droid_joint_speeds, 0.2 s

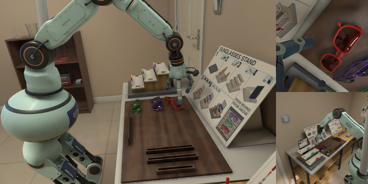R joints 2 42 85 7 36 161, 597 -3 74, 16 7 -98, -97 -19 -17, 127, tips 0 -24 145, 82 47 140, -82 48 140. Torso joints 276. Base. Camera 386 -872 473, 0 92 -40, 100 -3 -9

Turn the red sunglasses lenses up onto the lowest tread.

[-0.04, 0.04, 0.04, 0.05, -0.05, -0.21, 0.11, 0.000, 0.000, 0.000, 0.000, 0.000, 0.000, 0.000, 0.000, 0.000, 0.000, 0.000, 0.000, 0.00]
